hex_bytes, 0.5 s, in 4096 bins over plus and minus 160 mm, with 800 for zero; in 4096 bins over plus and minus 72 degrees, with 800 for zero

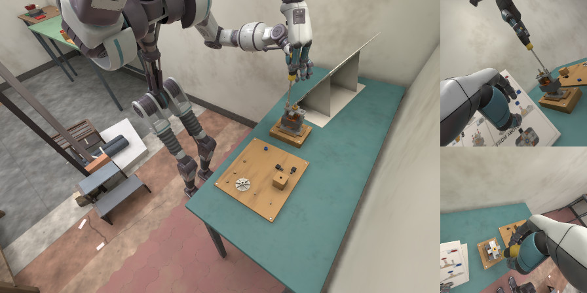R 208 377 686, 0 97 26, -2 26 -97, 25, tips 22 36 153, 34 81 154, 9 81 154. L 308 566 871, 22 79 -57, -27 61 74, 40, tips 21 -28 153, 30 -88 154, 6 -89 154. Base. Camera 1524, -9 76 65, 99 12 0

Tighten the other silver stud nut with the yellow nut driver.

7FF7FA801800800800C567ED73F83480E86A81980385F81F800800800800800800A98800800800800800800800800800800800800
